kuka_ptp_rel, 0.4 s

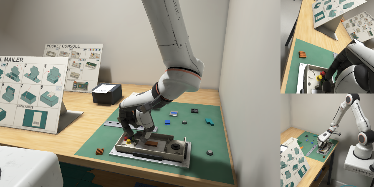R joints 40 40 115 -104 -61 47, 485 -154 831, 7 9 -99, 51 85 12, 0, tips 24 52 155, 26 80 156, 9 62 100, -14 57 89, -30 56 80. Torso joints 595. Base. Camera -42 -303 1199, 91 21 -36, 21 -98 -4

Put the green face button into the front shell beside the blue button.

PTP_REL {A1 -0.36, A2 0.32, A3 -0.15, A4 -0.03, A5 0.73, A6 -0.31}
